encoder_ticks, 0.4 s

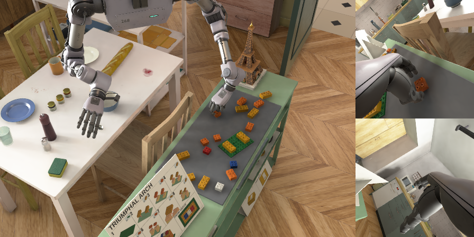R joints -17 17 137 152 53 -161, 453 -291 1193, 54 -45 -71, 79 -1 61, 96, tips 15 -12 123, 26 105 124, 5 106 125, -16 106 122, -40 102 103. L joints -36 31 94 75 -49 -92, 146 348 839, 0 0 -100, -40 92 0, 49, tips 16 -15 124, 23 -79 126, 5 -78 125, -11 -40 66, -27 -38 60. Torso joints 693. Base. Camera 1556 -209 2356, -67 16 -72, 26 97 -3
1853,2243,3612,3783,2652,220,96,15,-12,123,26,105,124,5,106,125,-16,106,122,-40,102,103,1639,2403,3119,2906,1489,1000,49,16,-15,124,23,-79,126,5,-78,125,-11,-40,66,-27,-38,60,693,0,0,2048

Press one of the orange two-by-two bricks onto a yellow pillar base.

1853,2243,3612,3783,2652,220,96,15,-12,123,26,105,124,5,106,125,-16,106,122,-40,102,103,1647,2397,3107,2905,1485,993,48,15,-16,124,23,-78,126,5,-77,125,-11,-40,66,-27,-38,59,693,0,0,2048
